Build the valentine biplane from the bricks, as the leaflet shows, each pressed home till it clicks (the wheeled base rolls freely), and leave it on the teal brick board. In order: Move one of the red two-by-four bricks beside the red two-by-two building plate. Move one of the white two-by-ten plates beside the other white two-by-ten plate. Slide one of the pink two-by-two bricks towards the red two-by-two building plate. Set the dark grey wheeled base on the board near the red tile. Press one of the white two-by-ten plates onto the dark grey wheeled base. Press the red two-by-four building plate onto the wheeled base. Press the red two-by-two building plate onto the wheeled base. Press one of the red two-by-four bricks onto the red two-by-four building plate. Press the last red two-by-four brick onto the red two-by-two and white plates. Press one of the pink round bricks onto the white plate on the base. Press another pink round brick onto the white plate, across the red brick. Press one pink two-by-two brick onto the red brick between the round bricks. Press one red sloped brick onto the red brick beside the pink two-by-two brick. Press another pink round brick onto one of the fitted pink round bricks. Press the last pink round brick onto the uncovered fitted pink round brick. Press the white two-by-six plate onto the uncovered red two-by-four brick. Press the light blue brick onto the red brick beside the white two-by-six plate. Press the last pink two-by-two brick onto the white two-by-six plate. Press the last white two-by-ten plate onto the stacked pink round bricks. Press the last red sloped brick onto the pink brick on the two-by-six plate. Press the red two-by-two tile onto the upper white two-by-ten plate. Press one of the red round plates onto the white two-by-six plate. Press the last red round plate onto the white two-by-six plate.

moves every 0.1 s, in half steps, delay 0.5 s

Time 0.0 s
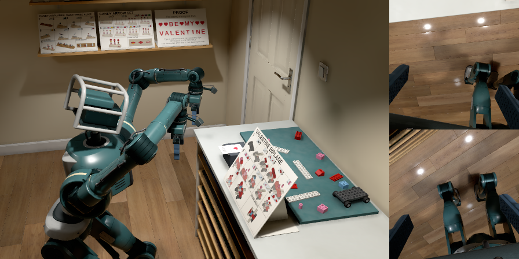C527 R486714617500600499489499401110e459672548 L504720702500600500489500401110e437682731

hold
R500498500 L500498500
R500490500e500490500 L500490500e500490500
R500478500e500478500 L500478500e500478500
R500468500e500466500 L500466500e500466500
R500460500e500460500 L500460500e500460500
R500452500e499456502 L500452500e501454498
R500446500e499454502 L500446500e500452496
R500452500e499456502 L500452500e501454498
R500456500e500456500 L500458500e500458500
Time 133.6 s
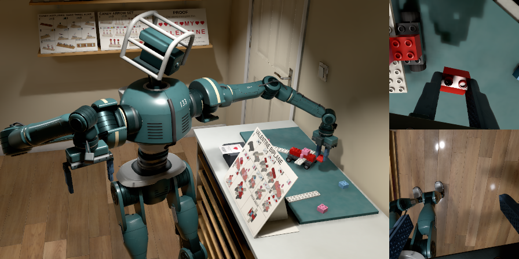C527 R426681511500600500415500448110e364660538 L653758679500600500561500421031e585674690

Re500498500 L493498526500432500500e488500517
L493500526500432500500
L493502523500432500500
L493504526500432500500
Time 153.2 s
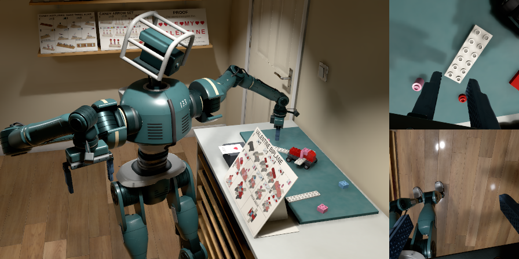C527 R426681511500600500415500448110e364660538 L610764741500600500471500404032e547674723

hold
hold
hold
L500510500
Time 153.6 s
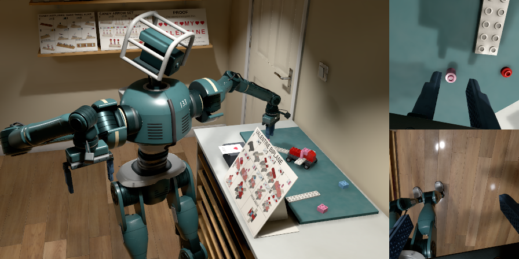C527 R426681511500600500415500448110e364660538 L603769754500600500437500422032e544681723

L501522497
L501526497
L500524500
L500516500
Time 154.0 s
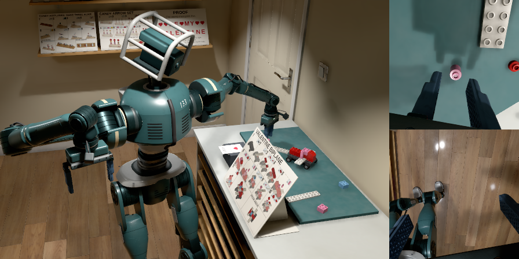C527 R426681511500600500415500448110e364660538 L603771755500600500434500424032e544682723

L500510500
hold
hold
hold
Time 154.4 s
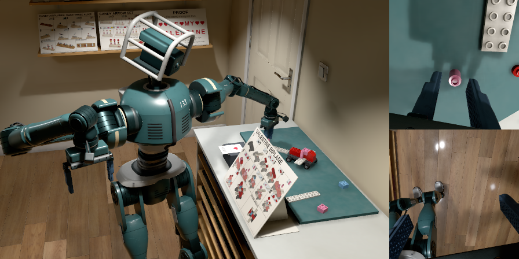C527 R426681511500600500415500448110e364660538 L603775755500600500435500424032e545685722

L500500500500500500475
hold
hold
hold
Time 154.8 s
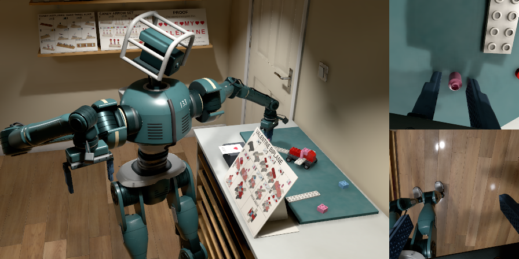C527 R426681511500600500415500448110e364660538 L603777755500600500434500424032e545687722

hold
hold
hold
hold
L505480496
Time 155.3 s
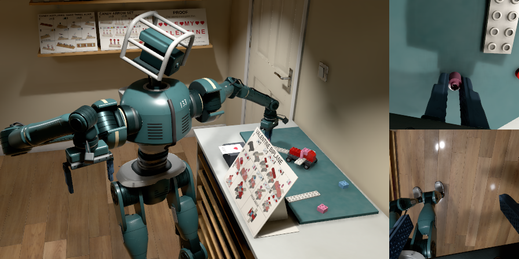C527 R426681511500600500415500448110e364660538 L603777755500600500434500424015e545687722

L510462489500504500500
L525460473500516500500
L541466456500530500500
L553472445500548500500e532474489
L556476442499560498500e536482487
L556480442499566498500
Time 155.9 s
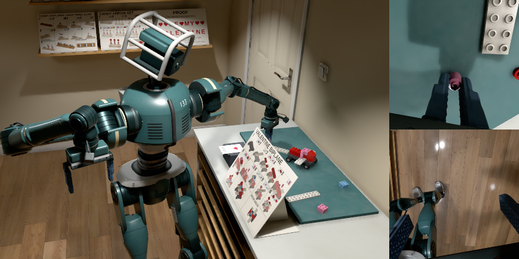C527 R426681511500600500415500448110e364660538 L603774754500600500434500425014e545686722

L558482441499568498500
L557482439502568499500
L557482439502568499500
L556482442500568500500
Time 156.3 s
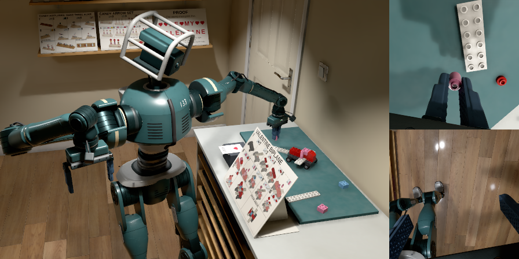C527 R426681511500600500415500448110e364660538 L612767745500600500417500445014e548680722

L556480442499568498500
L556482442499568498500
L555484440500566500500
L550488447500558500500
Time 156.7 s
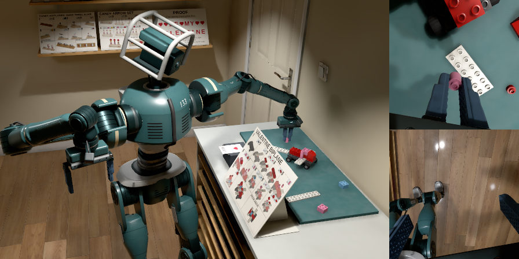C527 R426681511500600500415500448110e364659538 L624764732500600500400500492014e556679718

L541494456500546500500
L528504471499528498500
L518512482501512497500
L508512494
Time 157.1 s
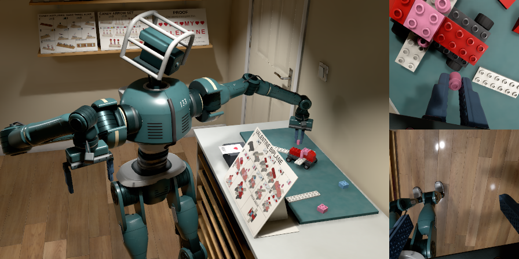C527 R426681511500600500415500448110e364659538 L636760719500600500409500541014e565679712

L504504498500502500500
hold
hold
L496502495
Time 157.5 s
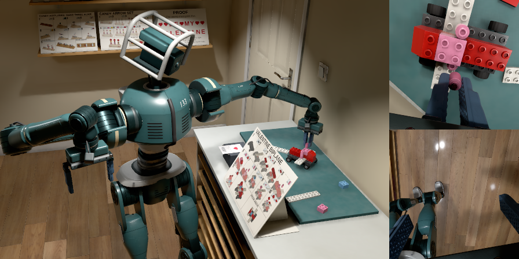C527 R426681511500600500415500448110e364659538 L644759711500600500424500565014e573679704

L491502491
L492502493
L495504494
L498506496
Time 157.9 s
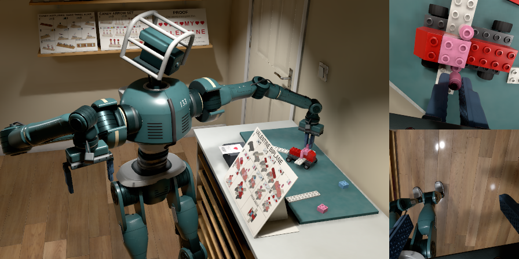C527 R426681511500600500415500448110e364659538 L645760710500600500425500566014e575679703

L500506500
L500504500
L500504500
hold
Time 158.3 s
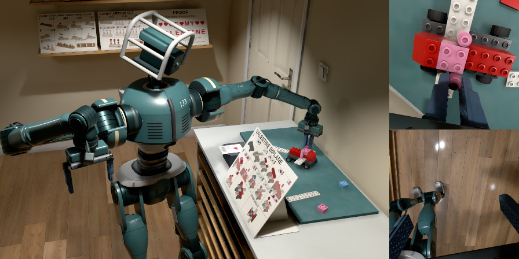C527 R426681511500600500415500448110e364659538 L644761709500600500425500566014e574679704

hold
hold
L500508500
L500514500
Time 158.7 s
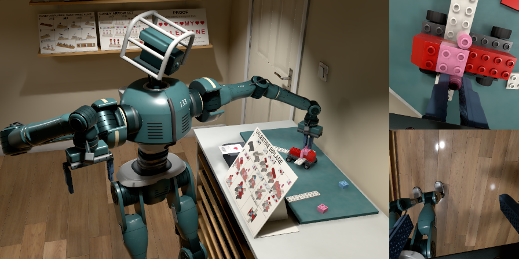C527 R426681511500600500415500448110e364659538 L643762709500600500425500566014e574679704

hold
hold
L499512503
L497510504
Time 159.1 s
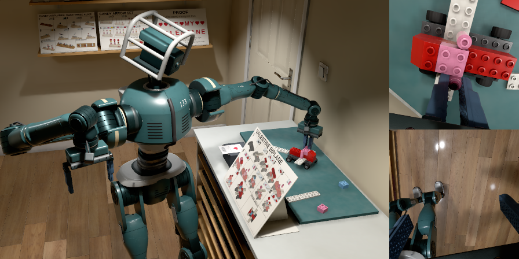C527 R426681511500600500415500448110e364659538 L643762709500600500425500566014e574679704

hold
L496508502
hold
hold
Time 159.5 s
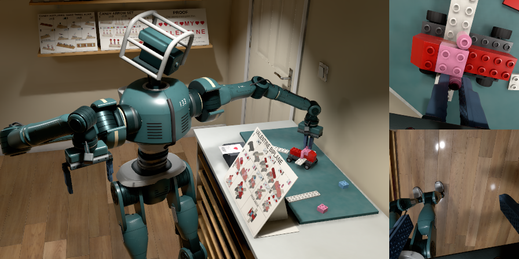C527 R425681511500600500415500448110e364659538 L644762709501600500425501566014e574679703

hold
L498502501
L498494501
L500492500
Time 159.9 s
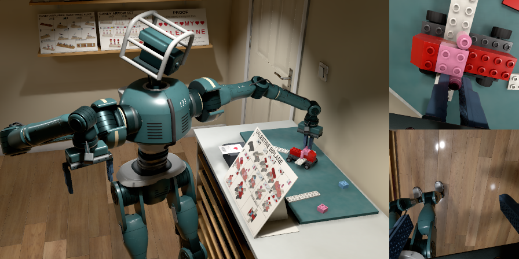C527 R425681511500600500415500448110e364659538 L644762709501600500425501566014e574679703

L501494497
hold
hold
L500500500
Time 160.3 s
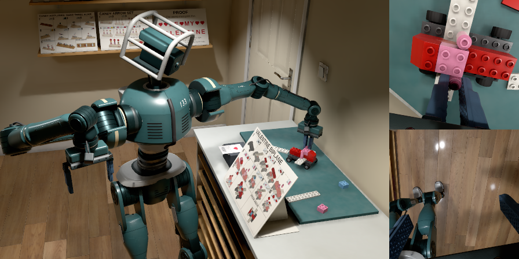C527 R426681511500600500415500448110e364659538 L643762709500600500425500566014e574679704

hold
hold
L500502500
L500504500
L500504500
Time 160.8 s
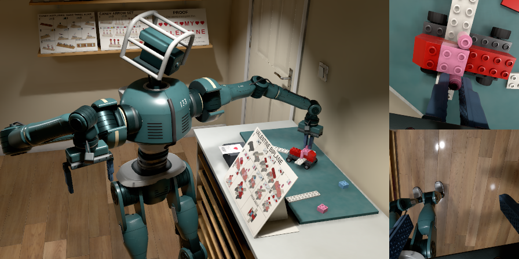C527 R426681511500600500415500448110e364659538 L644761708500600500425500566014e574679704

L500504500
L500506500
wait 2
L500502500
hold
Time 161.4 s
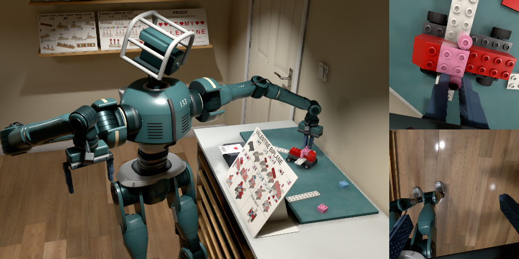C527 R426681511500600500415500448110e364659538 L644761708500600500425500566014e574679704

hold
L500508500
L500514500
L500512500
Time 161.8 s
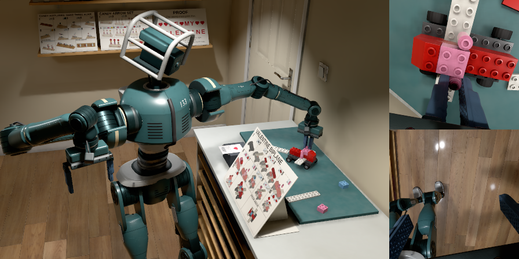C527 R426681511500600500415500448110e364659538 L643762709500600500425500566014e574679703

hold
L498506501
L498502501
hold
hold
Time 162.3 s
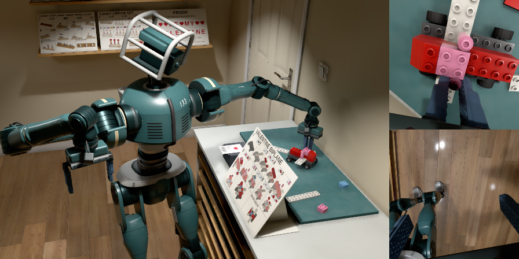C527 R425681511500600500415500448110e364659538 L644763708500600500425500566014e575679703

hold
hold
hold
L500502500500500500510
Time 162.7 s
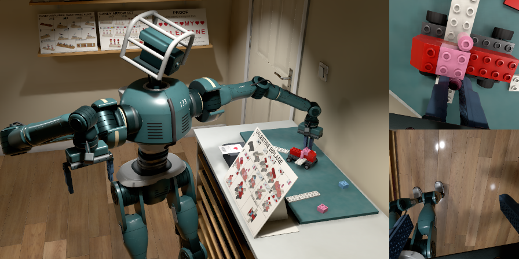C527 R426681511500600500415500448110e364659538 L644763708500600500425500566014e575679703

L500502500500500500509
hold
hold
L500494500500500500521
L501474502
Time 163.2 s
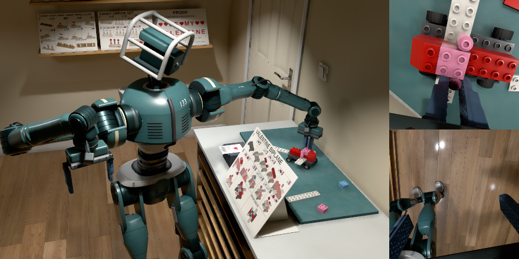C527 R426681511500600500415500448110e364659538 L644763708500600500425500566014e574679703

L497458508500498500500
L488458517500492500500
L475472527500482500500
L467492534500466500500
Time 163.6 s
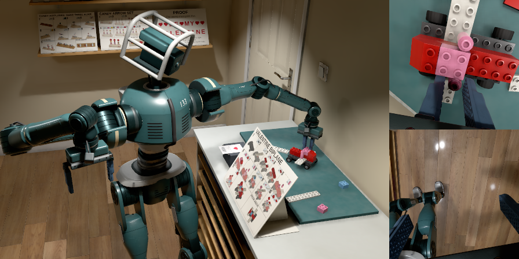C527 R426681511500600500415500448110e364659538 L644763708500600500425500566023e574679703

L464506535498450501500
L463516534498438501500
L462520532501432502500
L464524531501432502500
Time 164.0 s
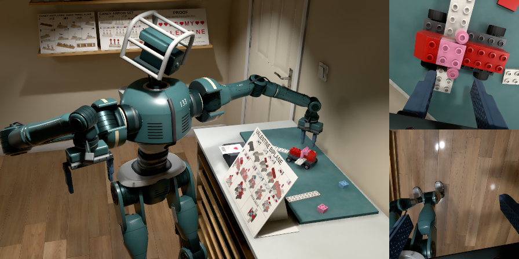C527 R426681511500600500415500448110e364659538 L643756710500600500423500564044e571678706

L464524531500432500500
L462524532500430500500
L464522531498430501500
L466524530498430501500
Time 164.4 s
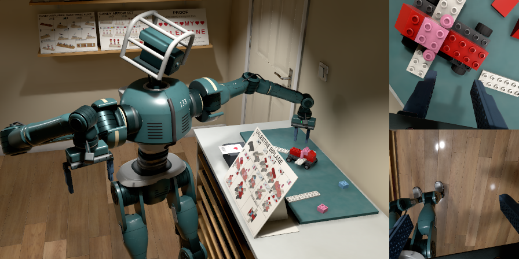C527 R426681511500600500415500448110e364659538 L635757717500600500406501535044e564677713

L467524529501430502500
L468522526501430502500
L472520525500432500500
L476518520500440500500
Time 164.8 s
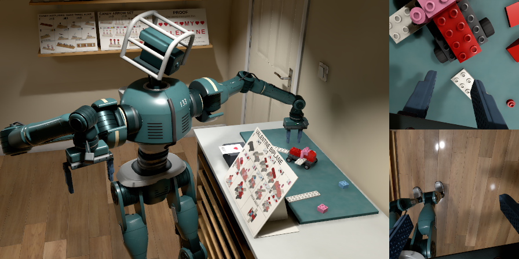C527 R426681511500600500415500448110e364659538 L628761724501600500401501485044e558677717

L481516516498452501500
L487516511498470501500
L492514506500484500500
L496508502
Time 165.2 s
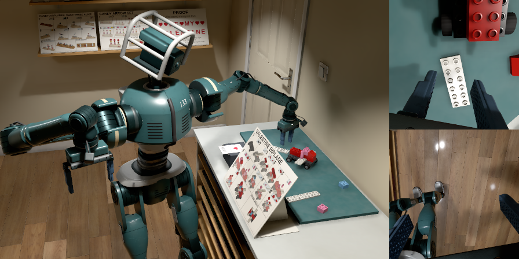C527 R426681511500600500415500448110e364659538 L620766730500600500421500438044e554678719

L498504501
hold
hold
L499510498
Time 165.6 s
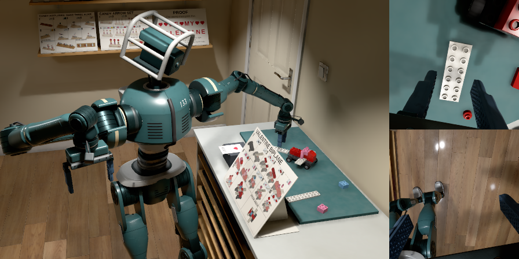C527 R426681511500600500415500448110e364659538 L616770734500600500447500415044e552679720

L499520498
L499526498
L500524500
L500518500
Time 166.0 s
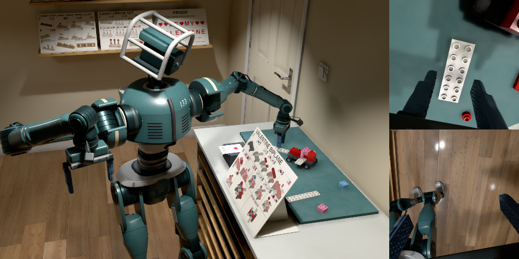C527 R426681511500600500415500448110e364659538 L616771734500600500450500414044e552679720

L502510499
hold
hold
L500500500500500500470
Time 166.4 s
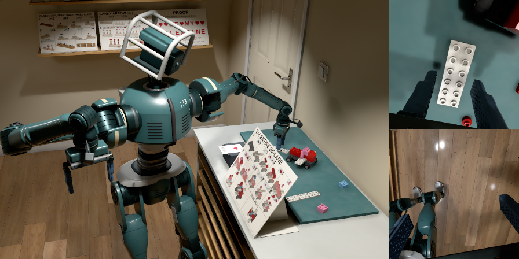C527 R426681511500600500415500448110e364659538 L616775734500600500450500414044e552682720

hold
hold
hold
hold
